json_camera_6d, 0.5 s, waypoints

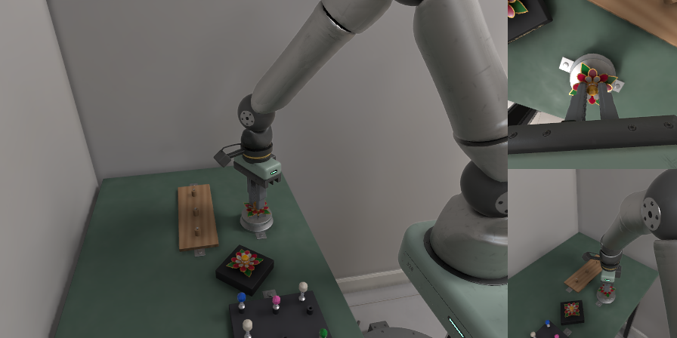R 7 75 824, 1 85 52, -64 -40 66, 16. Camera 566, 0 -85 -53
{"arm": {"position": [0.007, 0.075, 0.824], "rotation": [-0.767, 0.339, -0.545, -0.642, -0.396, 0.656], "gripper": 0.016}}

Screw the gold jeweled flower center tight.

{"arm": {"position": [0.006, 0.075, 0.825], "rotation": [-0.944, 0.172, -0.282, -0.330, -0.494, 0.804], "gripper": 0.009}}
